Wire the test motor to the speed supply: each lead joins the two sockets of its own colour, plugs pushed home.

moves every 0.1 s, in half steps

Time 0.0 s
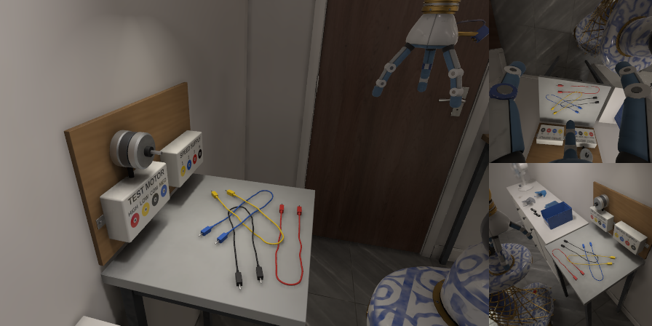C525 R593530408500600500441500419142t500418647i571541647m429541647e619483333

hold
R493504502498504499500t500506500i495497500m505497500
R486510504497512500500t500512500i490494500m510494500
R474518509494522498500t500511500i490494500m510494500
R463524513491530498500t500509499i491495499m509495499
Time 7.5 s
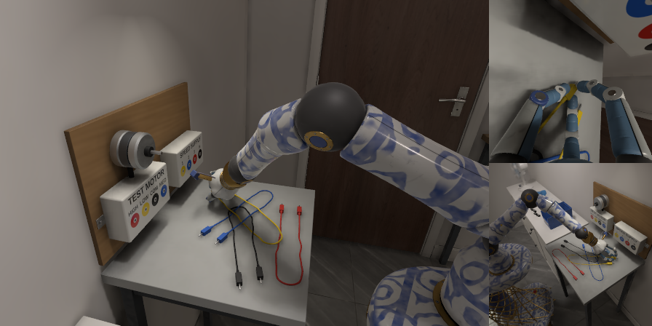C525 R477619451464566565558461572015t500490649i518510647m488511650e530528352

Rt500506498m514485493
hold
Rm512486493
Rt500507497m511486493
hold
hold
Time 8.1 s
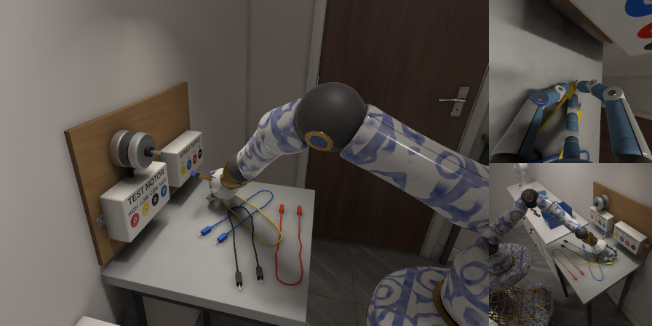C525 R477619451464566565558461572015t500490650i518510647m489511651e530528352

R506490500498496499500
R511478496494492498500
R518466494490488496500
R521460491488482492500
R516464490488474492500
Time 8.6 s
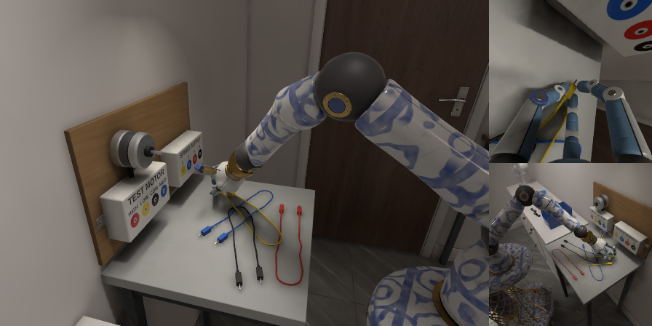C525 R480613450461571559551463578015t500489650i518510647m490510650e540517361

R511466491488470492500
R508468491488466492500
R505462491488464492500
R502464489488464492500
R501466487488464492500
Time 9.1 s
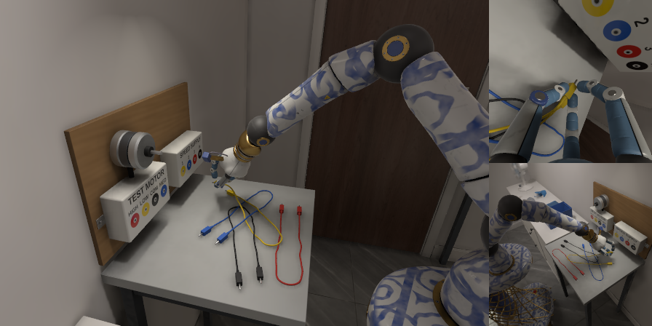C525 R482605447453578541524467591015t500489650i518510647m490510650e570510389

R500470484491462495500
R499470483493462499500
R496472478496464505500
R491472477499466510500
R490474475504476517500
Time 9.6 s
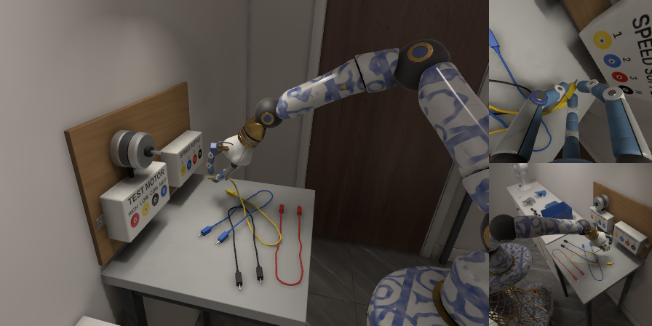C525 R482598443445580524497470595015t500489650i518510647m490510650e587517401

R488476477506486521500
R483480477506494521500
R479486482506498518500
R478494489504500514500
R480500496501500508500
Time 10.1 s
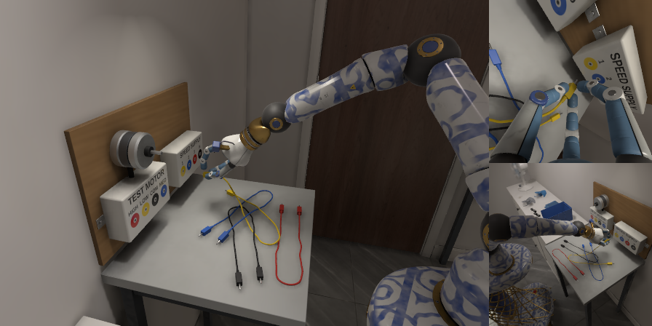C525 R476592437430568522494463593015t500489650i518510647m490510650e589513399

R489504501
R496502502500500503500
R500498500502500501500
hold
R500500500
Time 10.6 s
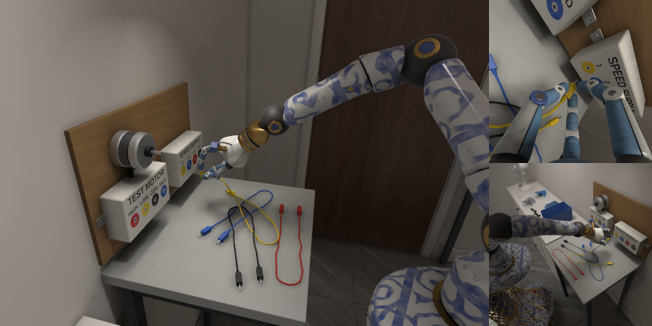C525 R475592437429567522494463593015t500489650i518510647m490510650e587514400

hold
hold
R492500501
R483498504500502503500
R476496506502504504500
R476494506502504504500
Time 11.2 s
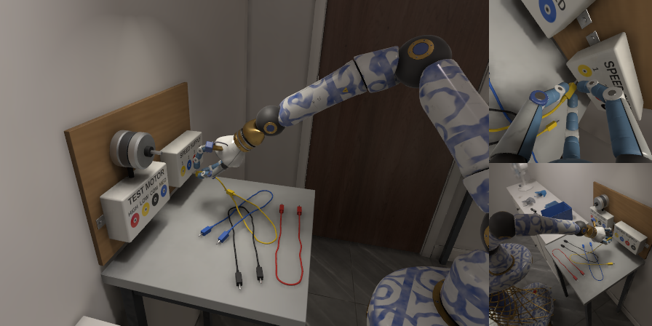C525 R471592438428565524497462593015t500489650i518510647m490510650e585514399

R478494504
R479496506502502501500
R480498504
R483498504502500501500
R490502505
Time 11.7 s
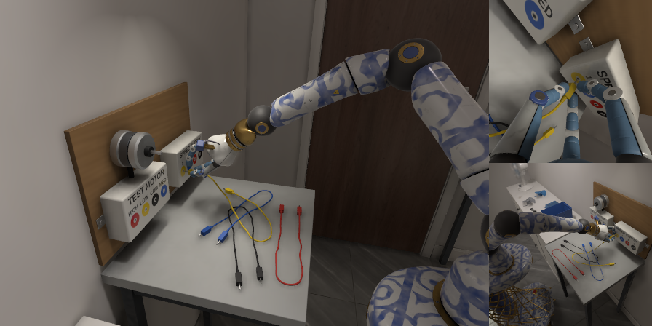C525 R466591440427564525498462592015t500489650i518510647m490510650e580516399

R493504505
R493504505
R493504505
R495502503e490500496
R493500502e490498494
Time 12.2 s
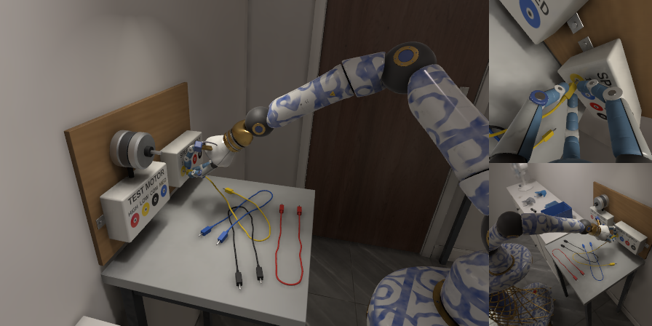C525 R465592441427564525498462592015t500488650i518510647m490510650e579517399

R490498502e491502498
R490498502e493506502
R490498502e493504502
R489500501e493504502
R493500502e494504500
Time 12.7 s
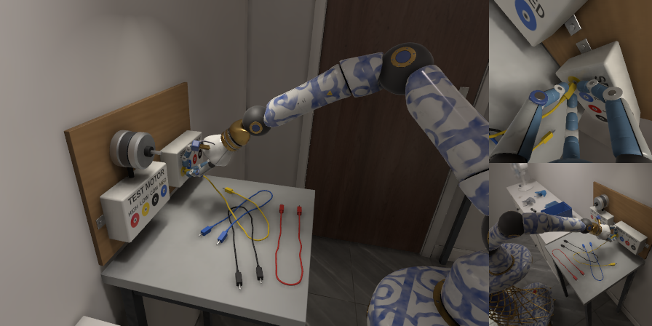C525 R463592441428564525498462592015t500488650i518510647m490509650e577518399

Re497504500
hold
hold
R497500500t500507497m509491495
R500500500t500502499m503497499
R500502500500500503500t500499500m499500500
